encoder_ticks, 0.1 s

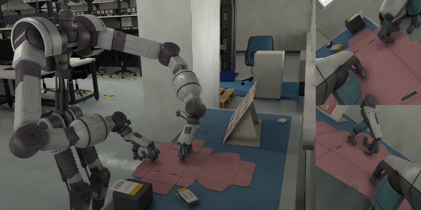R joints 39 39 -78 118 -9 -76 82, 484 -42 0, 13 0 -99, 99 1 13, 30, tips 24 23 134, 24 93 135, 8 54 93. L joints 83 32 -110 78 114 -36 -61, 657 58 4, -1 6 -100, -1 100 6, 29, tips 24 -23 134, 25 -91 134, 9 -54 93. Torso joints 548. Base. Camera 1150 -1190 714, -43 85 -30, 90 44 -6
2494,2490,1166,3388,1949,1179,2977,30,24,23,134,24,93,135,8,54,93,2998,2407,797,2935,3346,1637,1349,29,24,-23,134,25,-91,134,9,-54,93,548,0,0,2048

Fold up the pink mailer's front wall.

2500,2489,1169,3380,1957,1184,2972,30,24,23,135,24,93,136,9,54,93,2994,2401,794,2925,3340,1639,1350,32,24,-23,135,24,-96,138,9,-54,94,548,0,0,2048
